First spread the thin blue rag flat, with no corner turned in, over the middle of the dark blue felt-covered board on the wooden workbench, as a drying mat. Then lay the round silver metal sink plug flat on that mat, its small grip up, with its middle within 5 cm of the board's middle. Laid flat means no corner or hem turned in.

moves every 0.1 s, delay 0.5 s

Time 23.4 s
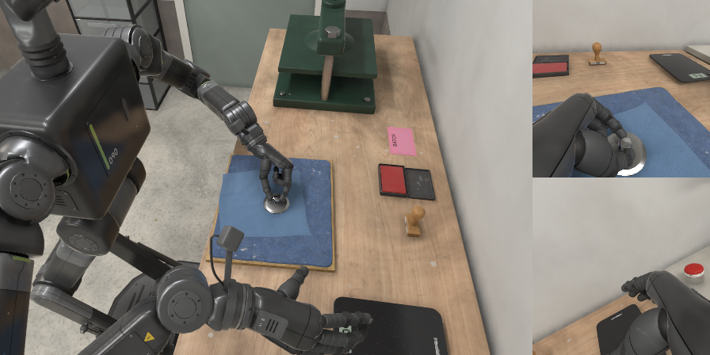C547 R524636317565551557569492428096t515488623i521606624m504606625r487607622l472604602e413638266 L504686409497574433401507513006t516467624i515437626m507455563r490457556l478459551e438664509

Lt500502500i500499500
Lt500502500i500498500
Lt500504500i500496500
L500499500t500509500i500493500m500501505r500502503l500500503
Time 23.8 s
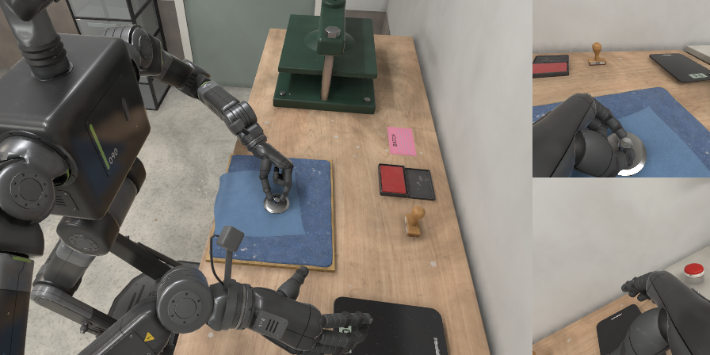C547 R524636317565551557569492428096t515488623i521606624m504606625r487607622l472604602e413638266 L504686409497574433401507513006t516467624i515437625m507455563r490457556l478459551e438664509

Lt499508500i500495500m500502507r500501503l500501503
Li500498500m500502508r500502507l501502506
Lm499500506r500500504
Lr500500504l500500503
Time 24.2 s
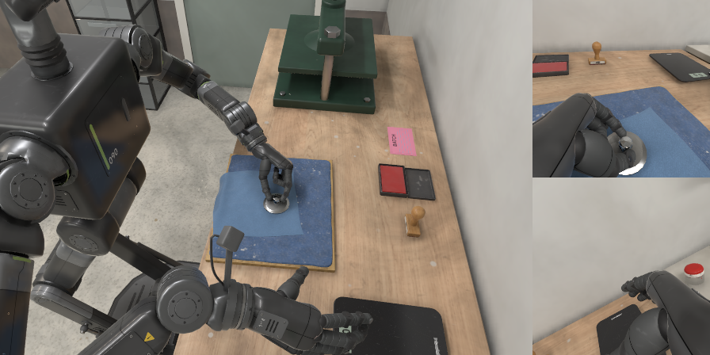C547 R524636317565551557569492428096t515488623i521606624m504606625r487607622l472604602e413638266 L504686409497574433401507513010t516469624i515434626m507455563r490457556l478459551e437664509

Lr500500502l500500502
L501492505m500500501r500500502
L501482511m500500501
L500469517r500501501l500500501
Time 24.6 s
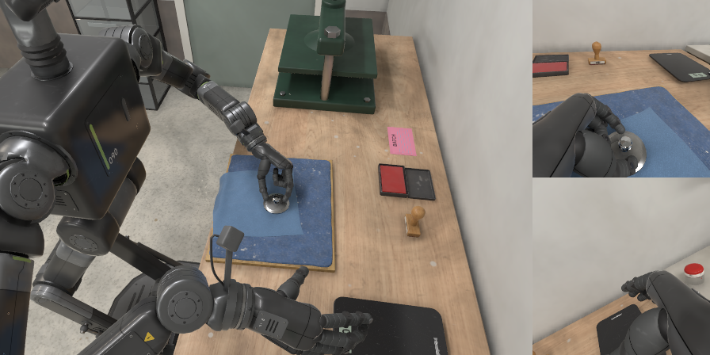C547 R524636317565551557569492428096t515488623i521606624m504606625r487607622l472604602e413638266 L504686408497574433401507513020t515477624i515428626m507457570r490459560l478460555e437665509

L498459519e508468523
L495451520r500501501
L493448520
L493456516
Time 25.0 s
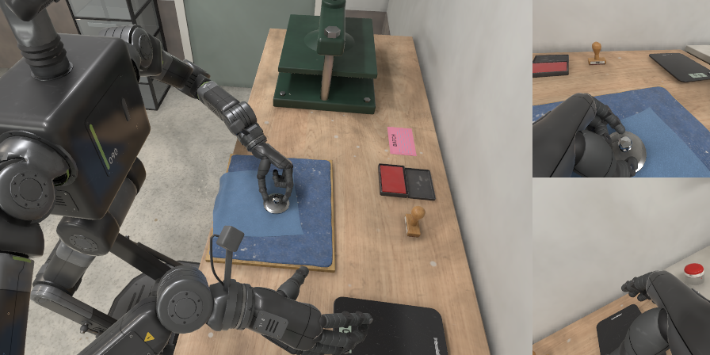C547 R524636317565551557569492428096t515488623i521606624m504606625r487607622l472604602e413638266 L504685409497574433401507513021t515478624i515428626m506457573r490459564l479461559e438664509

L495466512
L497480507
L499491503
hold
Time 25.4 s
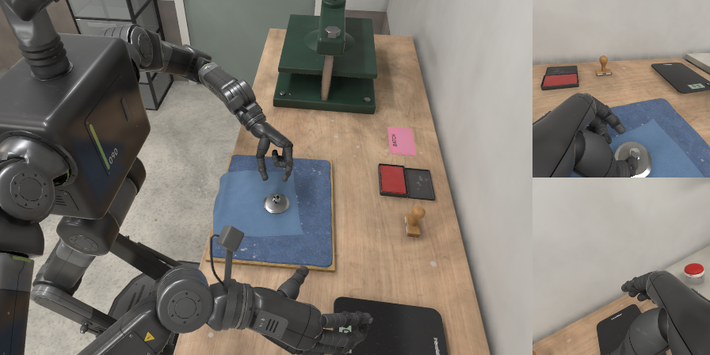C547 R524636317565551557569492428096t515488623i521606624m504606625r487607622l472604602e413638266 L503671416497574433401508513021t515478624i515428626m506457574r490460566l478461559e440653518

hold
hold
L503506500501500501500t500496500i500505500
L506513500t500495500i500506500
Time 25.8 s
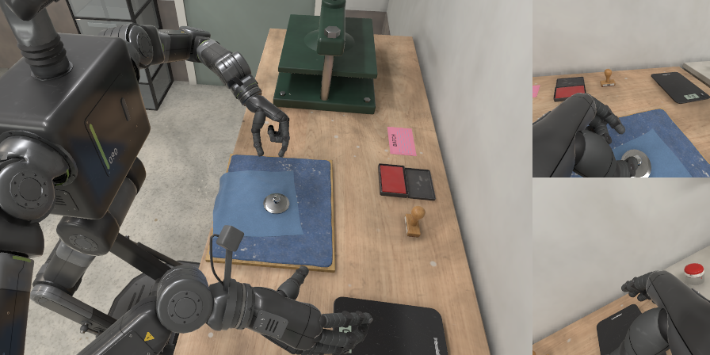C547 R524636317565551557569492428096t515488623i521606624m504606625r487607622l472604602e413638266 L501657421497574433401507513021t515478624i515428626m506457574r490460566l478461559e440642524

L510521500502500501500t500495500i500507500
L512527501502500502500t500496500i500507500
L514532501502500502500t500496500i500507500
L515535500502500502500t500496500i501507500
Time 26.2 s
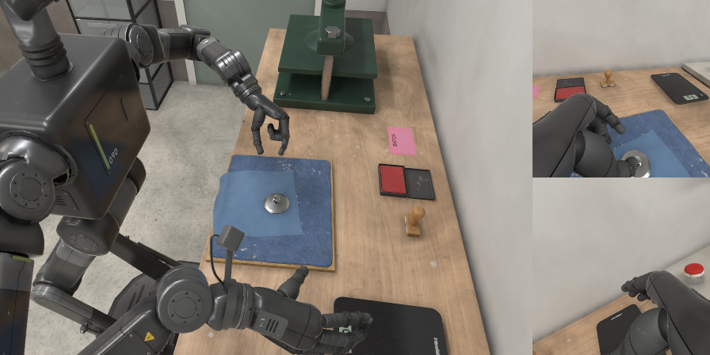C547 R524636317565551557569492428096t515488623i521606624m504606625r487607622l472604602e413638266 L501657421497574433401507513020t515478624i515428626m506457574r490460566l478461559e441642524

L515537500502500502500t500496500i501507500
L515536500503499503500t500496500i501507500
L513533501t500496500i501507499
L510528501502500501500t499495500
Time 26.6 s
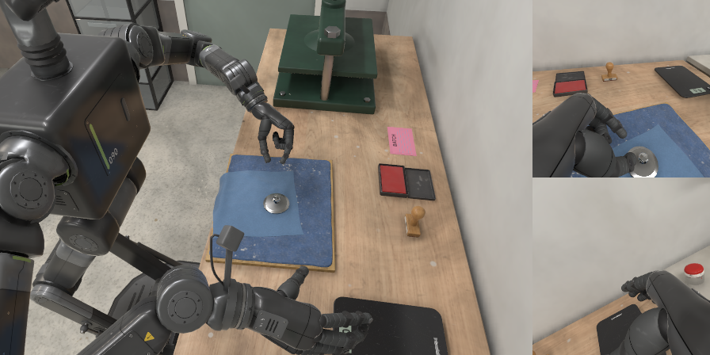C547 R524636317565551557569492428096t515488623i521606624m504606625r487607622l472604602e413638266 L504664421495575434401505513011t515473624i515436626m506457574r490460566l478461559e441645522

L505523501t499495500i500503499
L502518500t500495500
L500514500t500495500
L500511500t500495500
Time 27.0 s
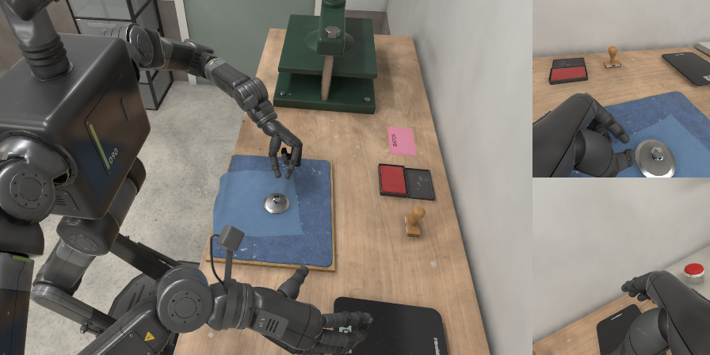C547 R524636317565551557569492428096t515488623i521606624m504606625r487607622l472604602e413638266 L510680421493577437401501513001t515467624i516445626m506457574r490460566l478461559e442651518

L504506499500501500500t501496499i501504499
L508505498500503500500t500492497i502509497m500500498r500500498l501500498
L512505496500504500500t499488495i502513495m500500497r500500497
L514504496501504500500t499487495m500500497l501500497
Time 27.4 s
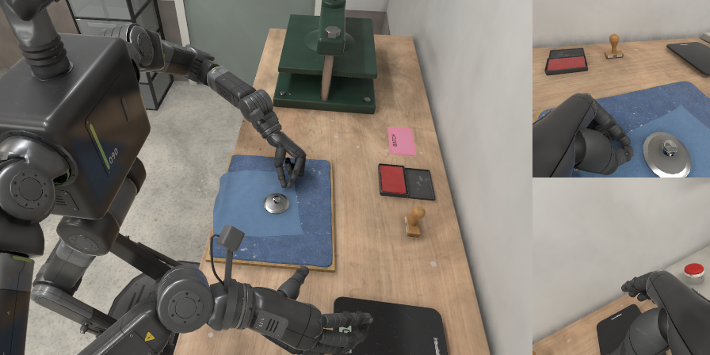C547 R524636317565551557569492428096t515488623i521606624m504606625r487607622l472604602e413638266 L512688421492578438401500513000t515462625i517449625m506457574r490460566l478461559e441655516

L514504496501504501500m500500497r500500497
L513503496501505500500m500500497r500500497l500500498
L512503497500505500500m500500497r500500497l500500498
L512501498500504500500m501500497r500500497l500500498
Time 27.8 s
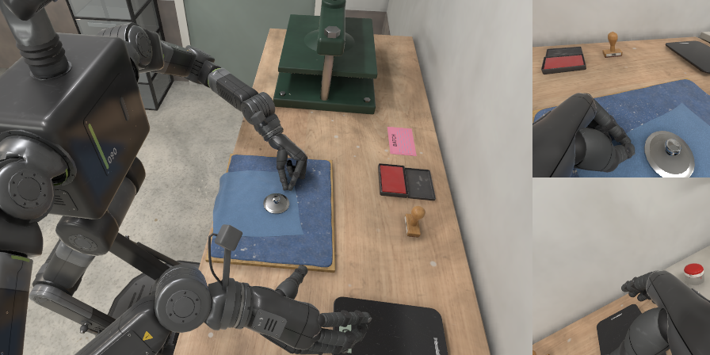C547 R524636317565551557569492428096t515488623i521606624m504606625r487607622l472604602e413638266 L513690421491577437401501516000t518461625i517450625m506457573r490460565l479461558e442656515

L508493499m501500497r500500497l500499498
L504481500501501500500m500500497l500499498
L498465506i502511496m500500497r500499498l500499498
L494456512m500499498l500499498
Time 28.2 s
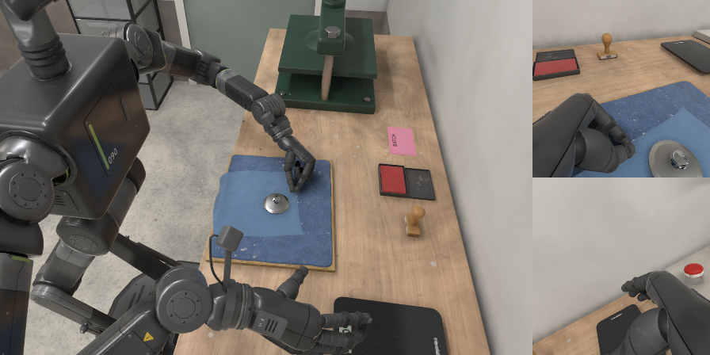C547 R524636317565551557569492428096t515488623i521606624m504606625r487607622l472604602e413638266 L517690419487577438402500521000t519461625i517451625m506457569r490460562l479460556e447656513

L490454519t500488496m500499498r499499499
L489456521t500487496m500499499r499499499l500499499
L490465519t499489497i501509497r499498499
L493476513t500490497i501506498m500500501r500498500l500500501
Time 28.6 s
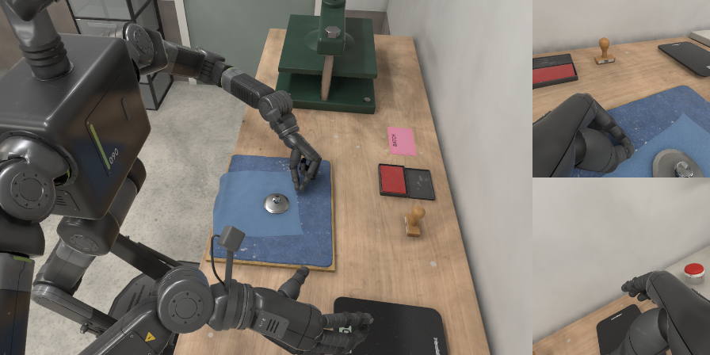C547 R525636317565551557569492428096t515488623i521606624m504606625r487607622l472604602e413638266 L521686419485578439403500524000t517460624i517450625m507456565r491460558l479459553e450655512

L496487507t499494498i500502499m500500503r500500502l501501502
Lt499497499i500499500m500501506r500501505l501502504e500492504
Lm500501506r500502505l501502505
Lt499497499i500499500m500501506r500501505l500501504
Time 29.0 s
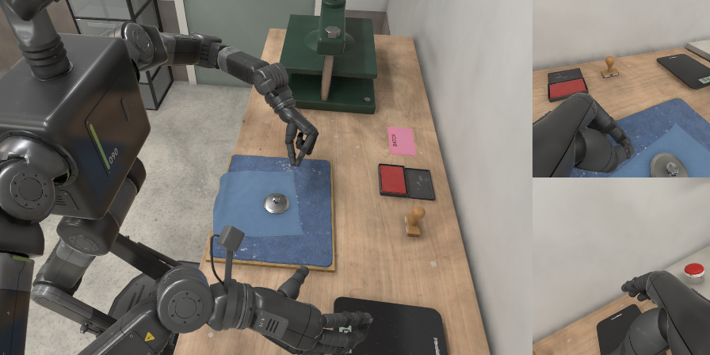C547 R524636317565551557569492428096t515488623i521606624m504606625r487607622l472604602e413638266 L517669426485578439403500524000t516461625i517451625m507455563r490459557l478458551e449645519

Lm500500504r500501504l500501503
Lm500500503l500500502
Lr500500502
Lm500500501
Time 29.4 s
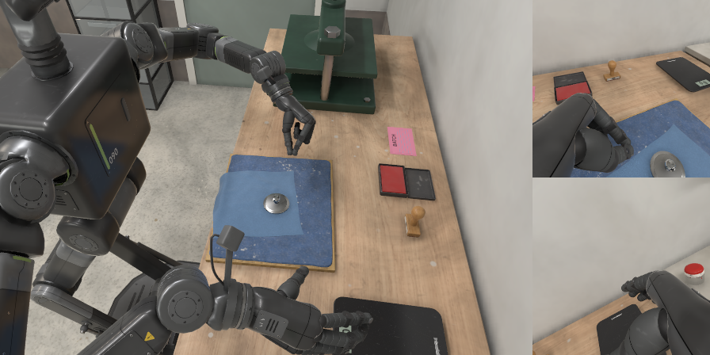C547 R524636317565551557569492428096t515488623i521606624m504606625r487607622l472604602e413638266 L515665428485578439403500524000t516461625i517450625m507456567r490459560l479460554e447640522

Ll500500501
hold
Lm500500501
hold
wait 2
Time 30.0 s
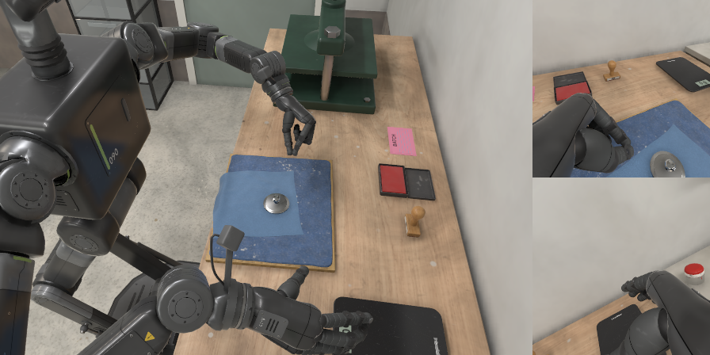C547 R524636317565551557569492428096t515488623i521606624m504606625r487607622l472604602e414638266 L515665428485578439403500524000t515462625i517450625m507457573r490460565l478461559e448639522

hold
Li500498500
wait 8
Lt499497499
hold
hold
hold
hold
hold
hold
hold
Lt499508501i499487503
Lt500526502i498468503
Lt500544499i498450499r500500501
Lt501537498i499460497
Lt500524497i500476496
Lt500512497i500486496
Lt500507498
hold
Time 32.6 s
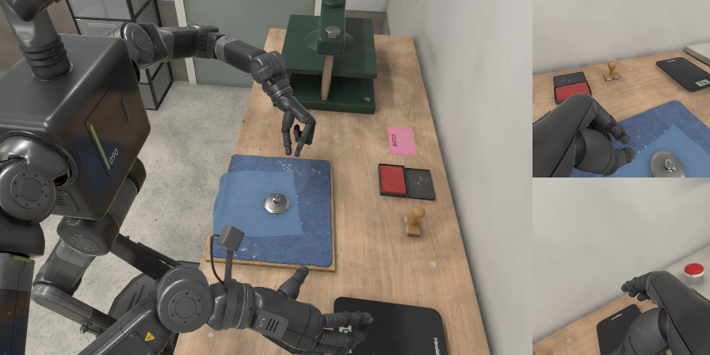C547 R524636317565551557569492428096t515488623i521606624m504606625r487607622l472604602e414638266 L515665428485578439403500524008t515471626i516438628m507457574r490460565l478461559e448639522

Lt500501500
L496504496
L491511490500499501500
L484520483501499503500
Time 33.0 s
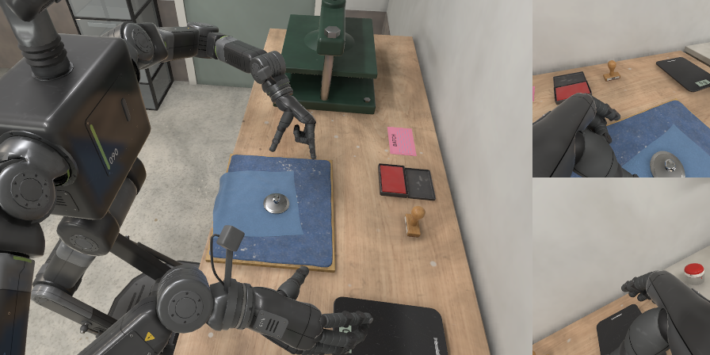C547 R524636317565551557569492428096t515488623i521606624m504606625r487607622l472604602e414638266 L515665428485578439403500524066t515509624i515401626m507457574r490460566l478461559e448639522

L480526478502498504500
L477530475502497504500
L476532474502497504500
L480530479502498503500
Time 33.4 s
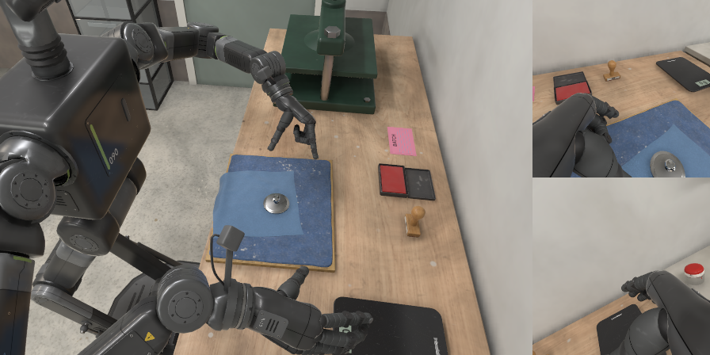C547 R524636317565551557569492428096t515488623i521606624m504606625r487607622l472604602e414638266 L515665428485578439403500524071t515513623i515397625m507457574r490460566l478461559e448639522

L486527485501499503500
L493522492
L497518497
L500514500
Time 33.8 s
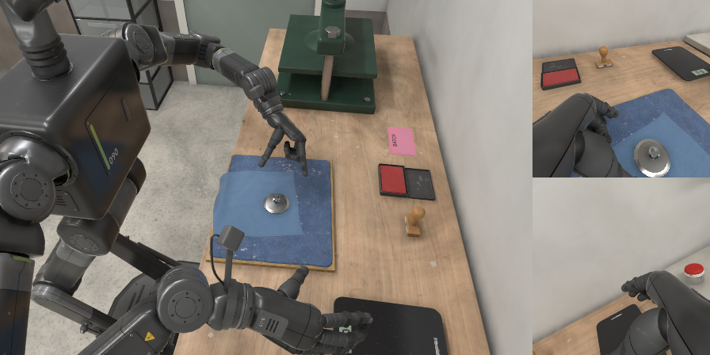C547 R524636317565551557569492428096t515488623i521606624m504606625r487607622l472604602e414638266 L508674420483578440403495522070t515512623i515397625m507457574r490460566l478461559e448646519

L500512501
L500509500
L500505501501499500500
hold
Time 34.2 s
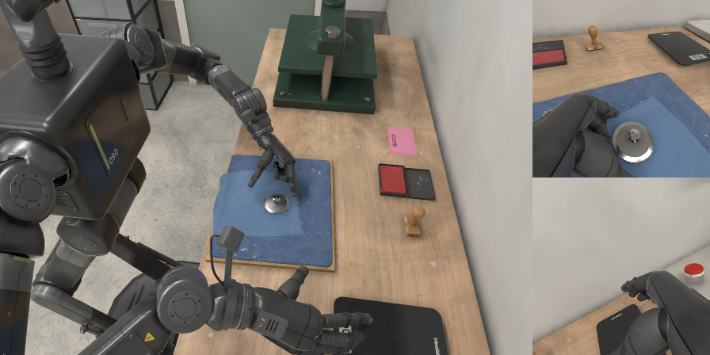C547 R524636317565551557569492428096t515488623i521606624m504606625r487607622l472604602e414638266 L502685413481578441402491520070t515512623i515397625m507457574r490460566l478461559e446654514

Li498496498
hold
L501503500i497495498
L503504500
